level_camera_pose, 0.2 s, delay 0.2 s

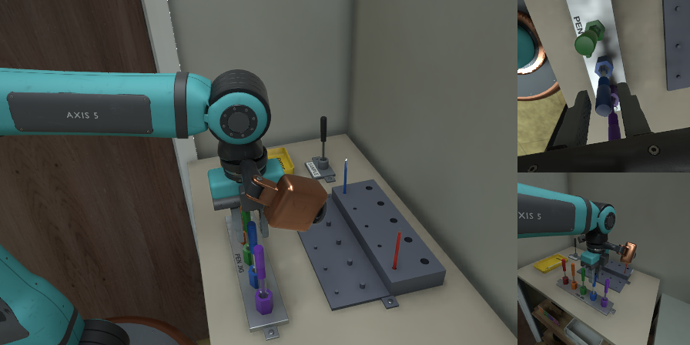R -48 460 514, 0 100 0, 98 1 20, 30. Camera 597, -4 56 83, 100 8 0
R488615378500600500598501520030

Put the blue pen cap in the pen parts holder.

R488615378499600500598501520009
